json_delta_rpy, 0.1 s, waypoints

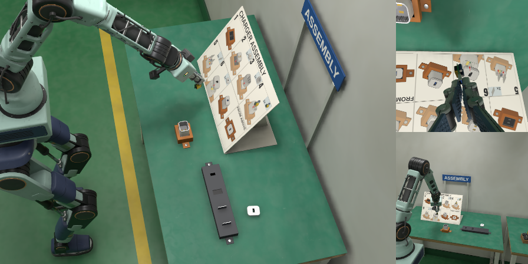R 595 1 174, 50 19 -84, -35 94 0, 4. Base. Camera 311 -1009 1508, 15 51 -85, 97 -22 4

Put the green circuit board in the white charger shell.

{"arm": {"position": {"x": -54.4, "y": -81.1, "z": -17.4}, "rotation": {"roll": -0.4, "pitch": 0.6, "yaw": -15.9}, "grip": 0.00}}
